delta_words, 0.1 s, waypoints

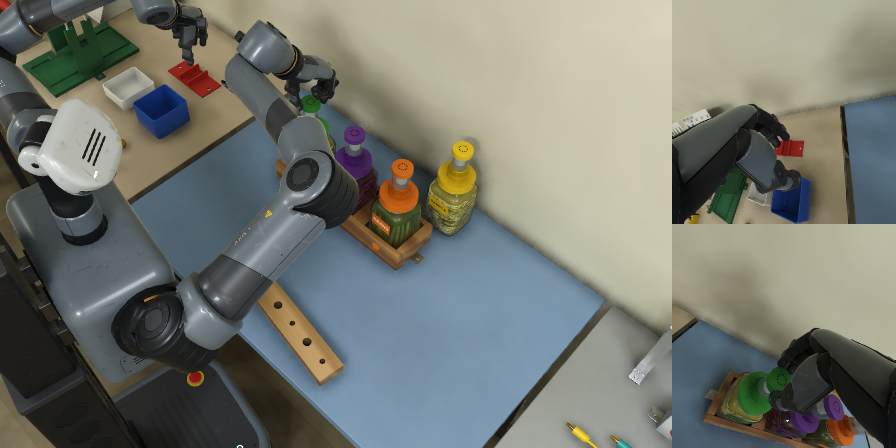R -39 960 1018, 0 100 -1, 81 0 59, 36, tips 17 20 123, 26 72 124, 6 72 125, -13 40 65. L -293 956 1165, 1 100 0, -16 1 -99, 48, tips 17 -14 124, 26 -78 125, 6 -79 125, -13 -40 66. Base. Camera 1207, 1 81 59, 100 -1 0

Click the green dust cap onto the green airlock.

R right 0 cw 1 close 14t501508498i500497500m500498499r500500497 L right 0 tipaway 0 close 1t500500500i500500500m500501500r500500500 B500500500
